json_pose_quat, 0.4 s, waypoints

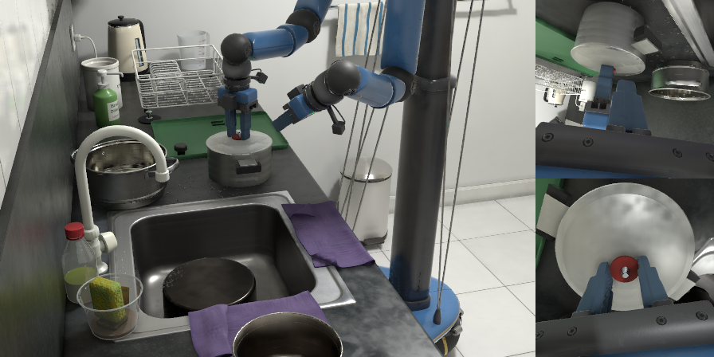R 506 169 1018, 0 0 -100, -67 74 0, 34. L 432 308 1085, 49 -59 -64, 76 65 0, 0. Base. Camera 806 1721 1630, -21 -88 -43, -97 24 -1
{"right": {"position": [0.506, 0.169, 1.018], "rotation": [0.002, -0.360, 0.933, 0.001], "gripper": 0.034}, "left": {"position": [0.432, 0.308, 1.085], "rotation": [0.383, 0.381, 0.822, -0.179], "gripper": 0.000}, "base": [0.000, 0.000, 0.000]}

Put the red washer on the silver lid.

{"right": {"position": [0.505, 0.169, 1.017], "gripper": 0.049}}
